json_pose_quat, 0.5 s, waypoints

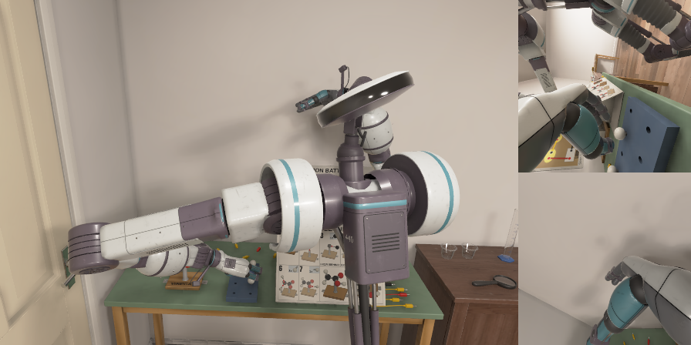R 619 -55 710, 24 89 -38, 94 -31 -13, 119, tips 21 -14 152, 30 130 154, 6 130 155. L 434 200 84, 54 -53 -65, 58 80 -16, 38, tips 21 -29 153, 34 -87 154, 9 -87 154. Base. Camera -761 471 926, 92 -24 -32, -25 -97 1
{"right": {"position": [0.619, -0.055, 0.710], "rotation": [0.368, -0.693, -0.457, -0.418], "gripper": 0.119, "thumb": [0.021, -0.014, 0.152], "index": [0.030, 0.130, 0.154], "middle": [0.006, 0.130, 0.155]}, "left": {"position": [0.434, 0.200, 0.084], "rotation": [0.368, 0.249, 0.874, -0.197], "gripper": 0.038, "thumb": [0.021, -0.029, 0.153], "index": [0.034, -0.087, 0.154], "middle": [0.009, -0.087, 0.154]}, "base": [0.000, 0.000, 0.000]}

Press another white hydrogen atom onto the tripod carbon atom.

{"left": {"position": [0.447, 0.188, 0.045], "rotation": [0.379, 0.247, 0.874, -0.180], "index": [0.034, -0.086, 0.154], "middle": [0.009, -0.088, 0.155]}}
